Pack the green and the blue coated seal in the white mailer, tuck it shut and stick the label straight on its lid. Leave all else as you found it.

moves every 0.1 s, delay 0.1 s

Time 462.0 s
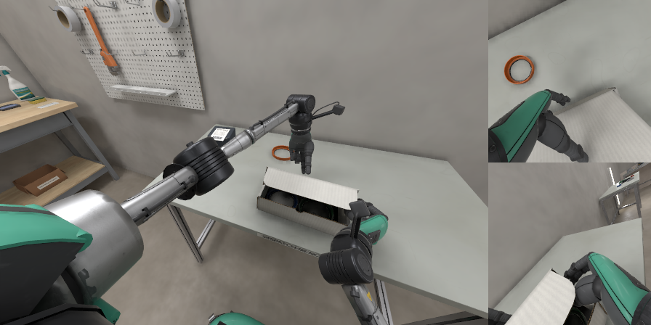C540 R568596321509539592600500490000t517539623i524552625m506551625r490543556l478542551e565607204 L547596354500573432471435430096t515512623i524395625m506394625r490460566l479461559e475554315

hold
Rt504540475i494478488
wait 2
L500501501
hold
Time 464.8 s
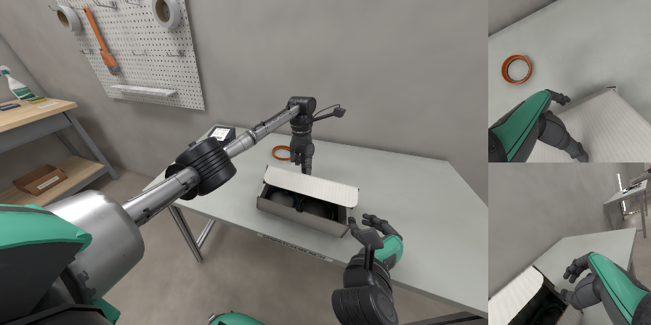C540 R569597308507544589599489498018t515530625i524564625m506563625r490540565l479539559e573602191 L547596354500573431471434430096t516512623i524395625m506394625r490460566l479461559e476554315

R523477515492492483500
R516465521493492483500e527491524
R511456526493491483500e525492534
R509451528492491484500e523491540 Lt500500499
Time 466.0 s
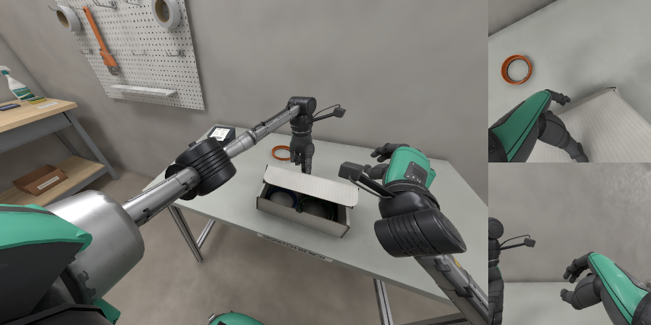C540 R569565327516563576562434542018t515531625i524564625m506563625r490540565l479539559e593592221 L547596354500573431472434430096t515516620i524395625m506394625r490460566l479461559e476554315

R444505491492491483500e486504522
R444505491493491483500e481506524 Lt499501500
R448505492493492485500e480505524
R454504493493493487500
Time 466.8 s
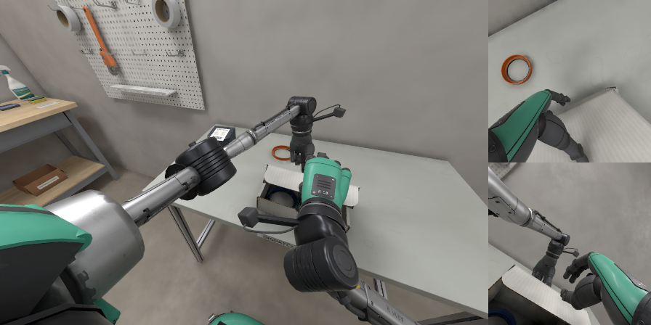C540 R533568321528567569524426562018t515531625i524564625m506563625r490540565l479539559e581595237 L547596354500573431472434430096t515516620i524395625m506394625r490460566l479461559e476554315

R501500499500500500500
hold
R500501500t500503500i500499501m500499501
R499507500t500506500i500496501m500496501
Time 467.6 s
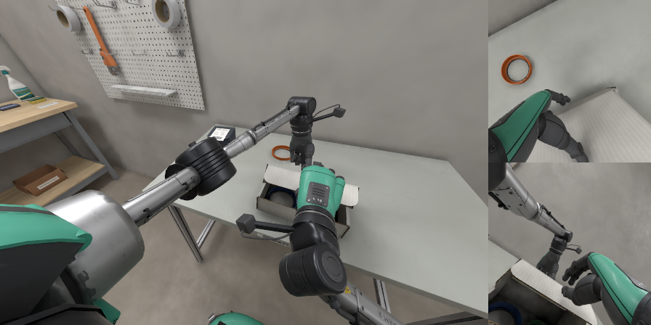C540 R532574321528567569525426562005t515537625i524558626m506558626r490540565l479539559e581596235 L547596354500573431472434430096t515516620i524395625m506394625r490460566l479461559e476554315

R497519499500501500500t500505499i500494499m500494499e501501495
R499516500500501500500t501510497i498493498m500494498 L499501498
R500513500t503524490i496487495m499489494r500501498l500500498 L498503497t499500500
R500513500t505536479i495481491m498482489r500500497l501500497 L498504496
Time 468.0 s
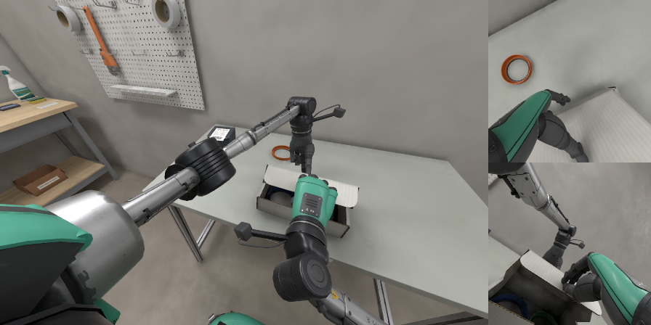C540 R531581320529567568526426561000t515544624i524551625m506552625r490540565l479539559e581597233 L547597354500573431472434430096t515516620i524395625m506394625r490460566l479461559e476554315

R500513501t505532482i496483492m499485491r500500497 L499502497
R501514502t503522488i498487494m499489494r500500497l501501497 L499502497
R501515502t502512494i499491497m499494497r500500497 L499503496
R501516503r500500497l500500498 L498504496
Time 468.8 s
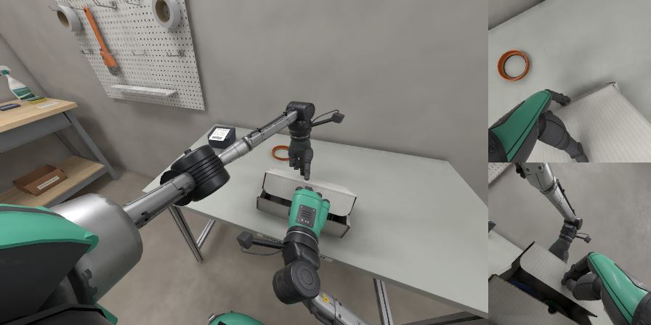C540 R532592322529567568526426561000t516554620i524549625m505546622r491540558l479540553e582598228 L546599351500573432472434430096t514515620i524395625m506393625r490460566l479461559e472558315

R504512508r499501499 L499504497502500499500
R502510506t504524483i495484492m499493496r499501498l500501498 L498504496503500498500t500499501
R501509502t503518488i496488494m499496498r500501497 L498504496505500498500
R500508500t501512492i498491497m499500501l500501498 L498504495507500497500t501500500
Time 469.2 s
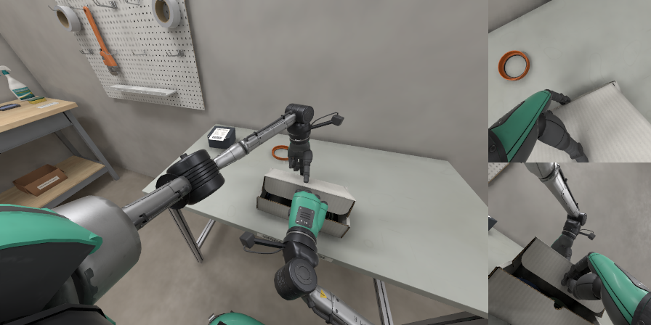C540 R533597324529567568526426562000t515555619i523548624m505541619r490541556l478542551e583597228 L546600350502576434470438428096t515516620i524395625m507392625r490460566l479461559e469561315

R501509499t500505496i501494499m498504505r500501498l500501498 L498504495508500497500m499502501
R500509498t499498499i503499500m498508507r500501498 L499505494508500497500
R499509498t501508495i498495498m499502503r499502500l500500501 L499505494508500497500t499500500m499502500
R498507498t503523485i495488494m498496497r499501502 L498505494509500496500m499502500
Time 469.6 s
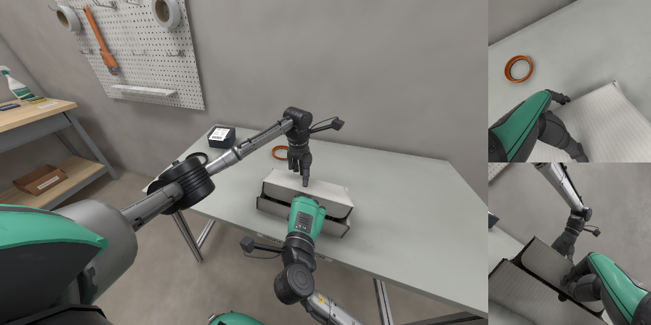C540 R533601323529567568526426562000t515552619i525546624m505540620r490542554l478543549e583598227 L545601349505582443468447421096t515516620i524395625m506393625r490460566l479461559e463566315

R498506497t505530480i494485491m498493494 L498505494509500496500m500502500
R500503498i496483490m498494495r500500501
Rt506529481m499497498 L499503497
Rt505524486i498487493m499499500l501499501 L500503498
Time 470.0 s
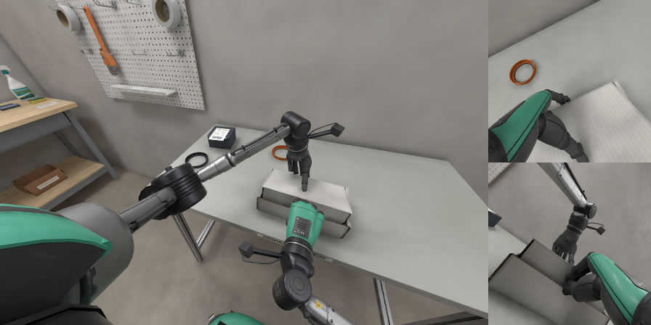C540 R532603322529567568526426562000t514553619i521546624m505538618r490543556l478542550e583598225 L545602348508587450466456417096t515516621i524395625m506394625r490460566l479461559e458570314

R501498501t504519490i498489495m500500501r500500501 Lt499500500
Rt504515493i499492496m500502502r500499502l501499502
R500497501t503510496i499494497m501504503 L500503497503500499500
R499496499t502505498i499496498m501505503r500499502l501499502 L499504496506500498500
R498495497t501499501i499499499m501507504r500499502l501499502 L499506495508501497500
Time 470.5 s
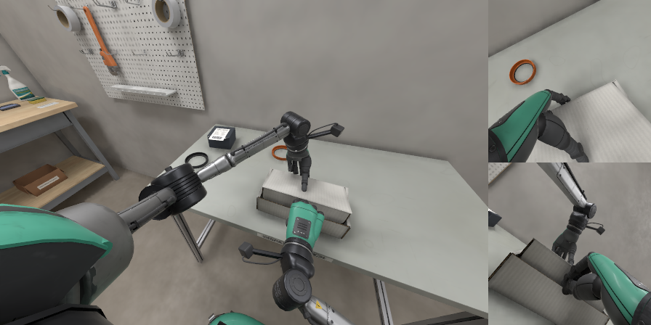C540 R532603321529567568526426562000t515554620i523547624m505540619r490542557l478541552e582598225 L545603348508587451466456417096t515516620i524395625m506394625r490460566l479461559e458570314

R497495494t501496502i499500500m501508505r500499503l500499503 L498507494509501496500
R498494490r500499503 L498508494511500496500m500500501
R499492485l500500502 L498508494511500495500
R503490483r500500502e508496493 L499507495511500495500
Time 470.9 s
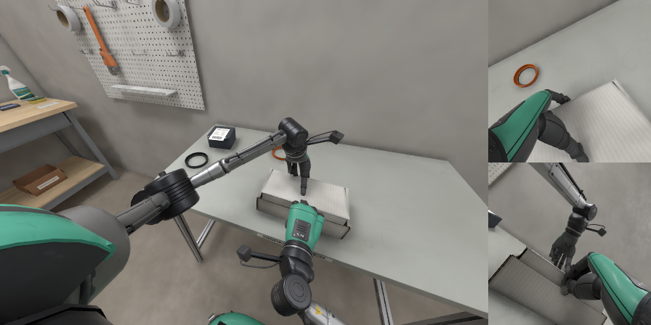C540 R531602319529567568526426562000t515554620i524549625m505541619r490541561l478540555e582599224 L544604347512591461464468413096t515516621i524395625m506394625r490460566l479461559e452573313

R509486484t501497501i499498499m501507504l501500501 L499506495511500495500t499500500i500499500m500500499
R515485487t501498501i499497499m501506504 L499506496511500496500
R517485490t501499501 L499507497510500497500
R514488493t501501500i498496498m501505503r500500499 L499506498507500497500m500499500
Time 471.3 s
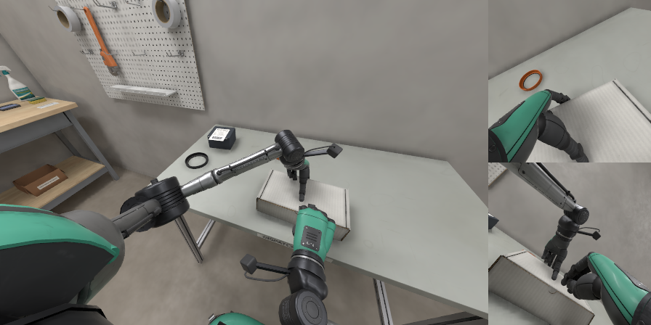C540 R534597313529567568526426562000t515555620i524549625m505541619r490541563l479540556e587597220 L544607346518595475462483409096t515516620i524395624m506394625r490460566l479461559e447577311

Rt501500500i498496498 L499506498504500498500
R502498499t500494502i500499500m500508505r500500497l500500498 L499502499503500499500
Rt499492502i501500501m500508506 L501494502
L500482504t498498500e500492506
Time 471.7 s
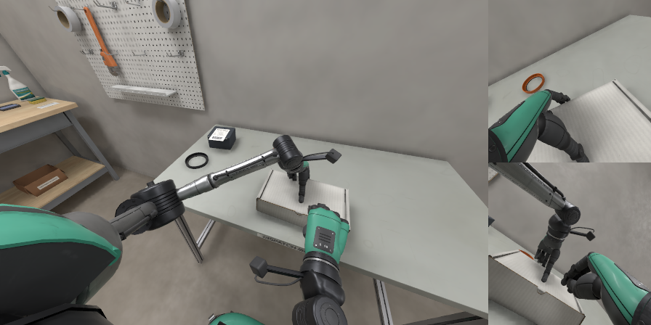C540 R538594311529567568526426562000t515555620i524549625m505541619r490541561l479540556e590595218 L544607347521596481462489408096t515517620i524394624m506393625r490460566l479461559e444578310

Rt498492502m499508506r500501500 L497468505t498499500e500487509
Rt498491502i500501500m499509506r500500502l500500501 L494463505t500497502e499486509
Rt498492502i501501500l500500502 L494467503t501497503e500488507
Rt498493501 L496478502
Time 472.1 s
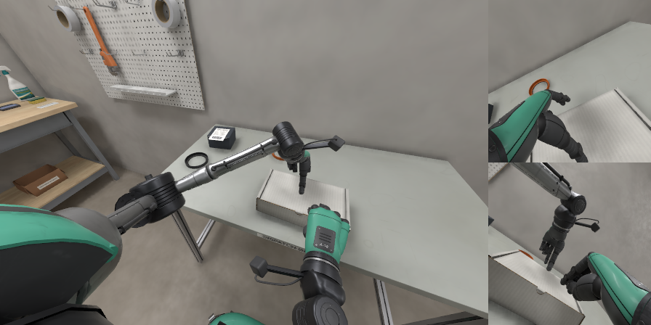C540 R538594311529567568527426562000t515553620i525549625m505540620r490541560l479540555e590595218 L543596348521596482462491408096t514515621i524394624m506393625r490460566l479461559e444574313

Rt497494501m498510506l501500500 L498488501t501499501
Ri501502501m498510507r500500499
Ri502503501
Rl500500499
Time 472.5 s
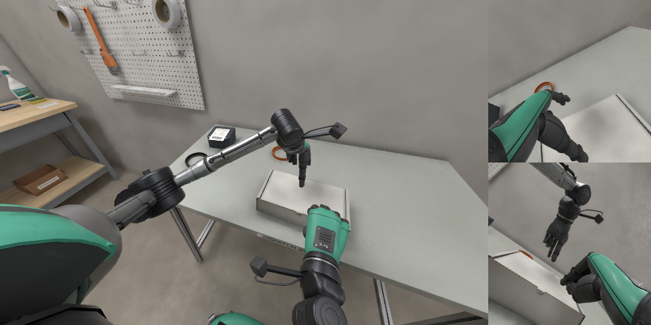C540 R538594311529567568526426562000t515552619i525548625m505539619r490541561l479540556e590595218 L542590349521596482462491408096t515512623i524394624m506393625r490460566l479461559e444572314

Rm497511507 L500500500
Rt496494502
Rt496493502i502503501
Rt495493501m497510506 L500500499
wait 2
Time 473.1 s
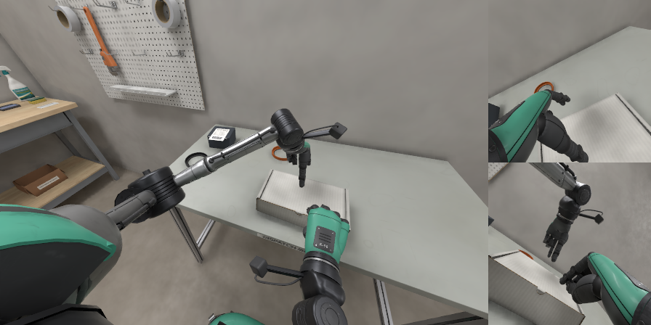C540 R538594311529567568526426562000t515552618i527550626m504543623r490541561l479540555e590595218 L542590348521596482462491408096t515512623i524394624m506393625r490460566l479461559e444572314

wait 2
Ri499499500 Li499500500m500501500
Ri498499500m500502501 Li497500500m499512501
Li494500500m498544488
Li493500500m499558464
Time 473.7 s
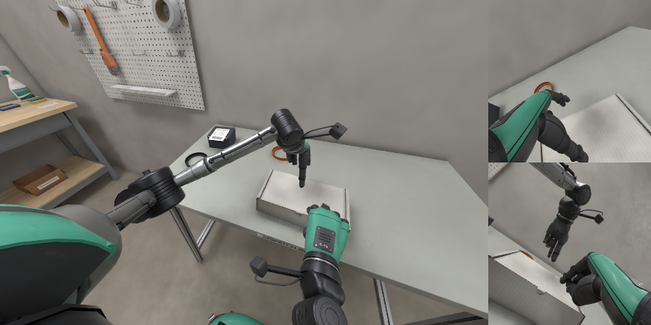C540 R538594311529567568526426562000t514550618i527551626m503547625r490541561l479540555e590595218 L542590348521596482462491408096t515512623i522394624m506402626r490460566l479461559e444572314

Li494500500m501543455
Lm501519466
Ri500499500 Lm501504486
Rm500501500 Lm501502493
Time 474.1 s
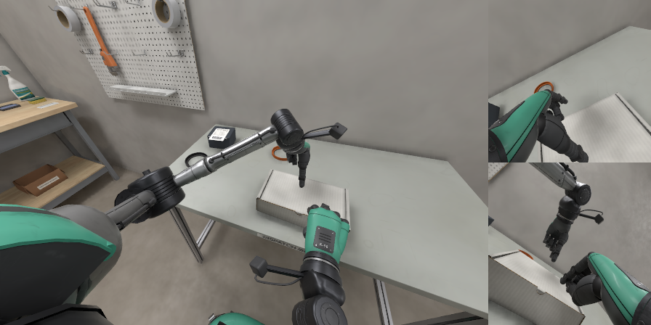C540 R538594311529567568526426562000t514549618i526550626m503547625r490541561l479540555e590595218 L542590348521596482462491408072t515512623i515395624m506456580r490460566l479461559e444572314

Ri499499500 Lm500500495
hold
Lm500500499
L495500503501500500500t500496501i500510502
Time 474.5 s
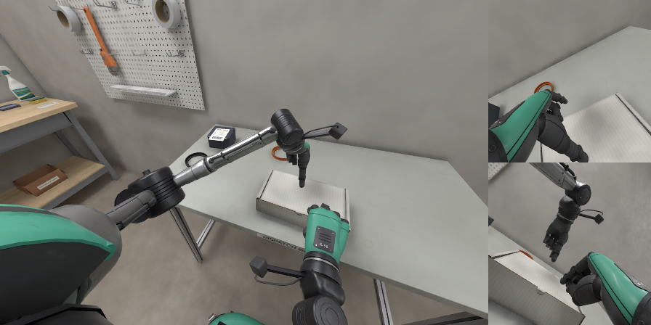C540 R538594311529567568526426562000t514549618i526550626m503547625r490541561l479540555e590595218 L542590349521596482462491408072t515512623i515395624m506456574r490460566l479461559e444572314

L482500512505498500500t500490502i500516502
L468501521509497500500t500489501i500516501
L458501527511497500500t500487500i500512500
R501499501499498499500 L455502529512497500500t500490500i500511500
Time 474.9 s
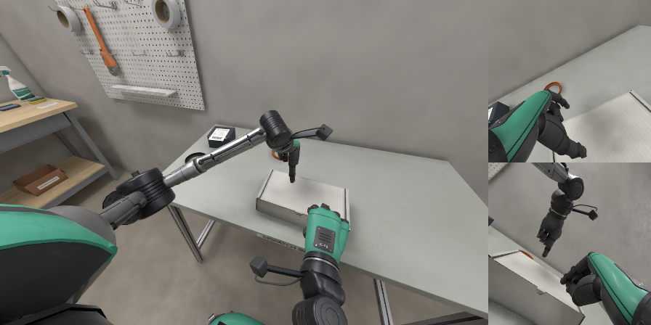C540 R538594311529567568527426562000t514549618i526550626m503547625r490541561l479540555e590595218 L533591354521597491464499407053t515502625i515411625m506456574r490460566l479461559e438572314

R506498504495494499500 L454502530513496500500t500489500i500512500
R511496508492489498500 L454502531513496500500t500488500i500512500e458494490
R513494510490485498500 L455502531513496500500t500490500i500505500e459492488
R514494510488484497500m501501500 L455503531513496500500t500490500i500504500e462492486
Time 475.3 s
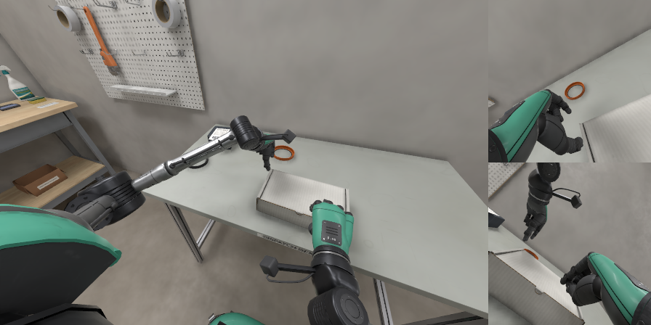C540 R541593313524572566518430569000t514549618i526550626m503547625r490541561l479540555e595592218 L514591368521597510469516406031t515487625i515426626m506457574r490460566l479461559e422571310

R514493511488484497500 L454503530513496500500t500499500i500505500e465492485
R513493511488484497500 L454503530513496500500t501487498i502518496m500500498r500500498l500499499
R513493511488483498500 L454502530513496500500t500498500i500500499m500499500r500500501l500500501
R513493511488483498500e524462500 L454502531513496500500t499498500i499495501m500500501r500500501l500500501
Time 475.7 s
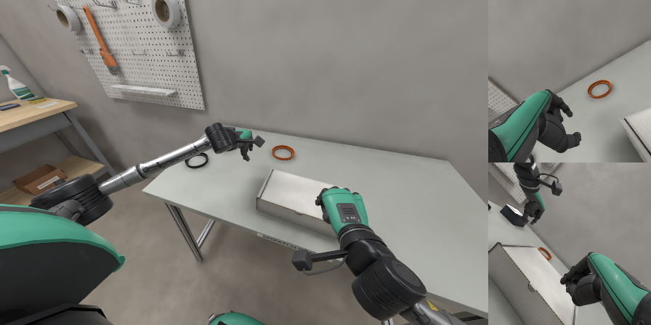C540 R545591317513581557498443582000t515549618i526550626m504547625r490541561l479540555e606580217 L496592380520594528474533409016t516477624i516437624m506457573r490460565l479461559e407568304

R514494511488484498500 L454503531513496500500m500500501
R514494511488484498500i501500500 L454503531513496499500t500501500
R514494511488484498500 L454504530513496500500i500499500
R514493512488483498500 L454504530513496500500
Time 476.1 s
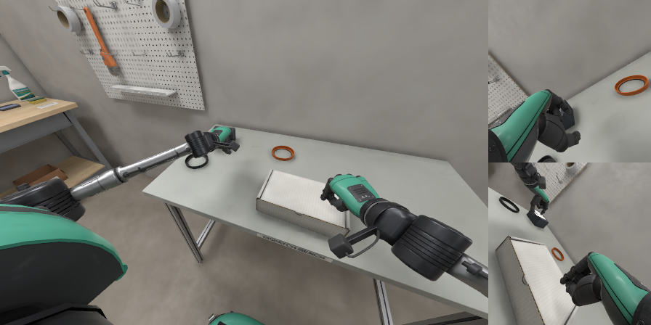C540 R551590321505589545476458587000t515549618i526550626m504547625r490541561l479540555e614566218 L477593394518587546479549415022t515479624i515428626m506456574r490460566l478461560e397564298

R513494512488483498500 L455503531513496500500
R513494512488484498500 L457503530512496500500
R512495511488484498500 L462503526511497500500e498506494
R512494511488483498500 L472503519509498500500e500506496
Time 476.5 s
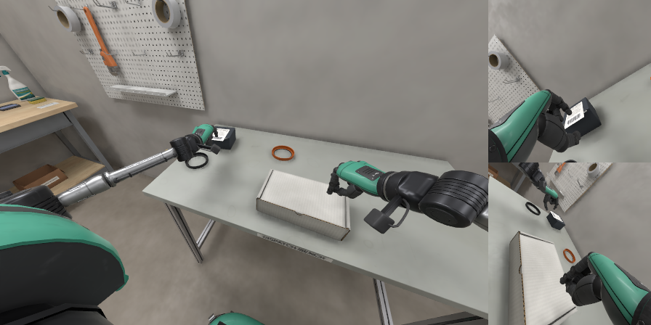C540 R556588326500595530455473585000t515549618i527550626m504547625r490541561l479540555e617557222 L459594406515578561483562424022t515479624i515428626m506456574r490460566l478461560e394565293

R512495511487483498500 L485501510e501505498
R512494511488483497500 L496500503
R512495511488484497500i499500500
R511495511489484498500 L500499500
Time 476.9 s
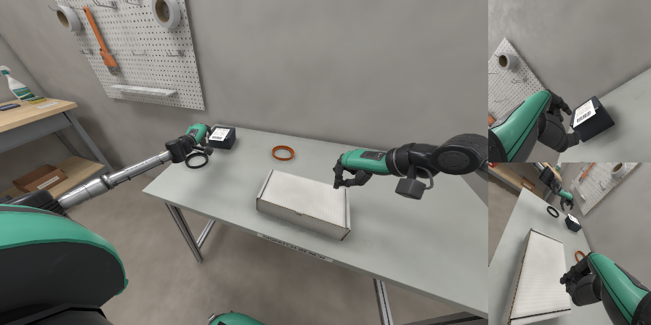C540 R561586330499599513435489575000t515549618i527550626m504547625r490541561l479540555e616553231 L453595410514574565484567427022t515479624i515428626m506456574r490460566l478461560e393566292

R509496510490486498500
R507496507492489498500
hold
hold
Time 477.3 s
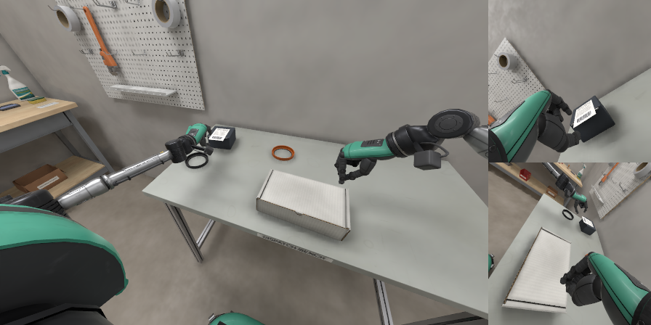C540 R565585333500600500423500563000t515549618i526551626m504547625r490541561l479540555e612551241 L453594410514574565484567427022t515479624i515428626m506456574r490460566l478461560e394566292

R500500500500500500500t495495501
hold
hold
hold
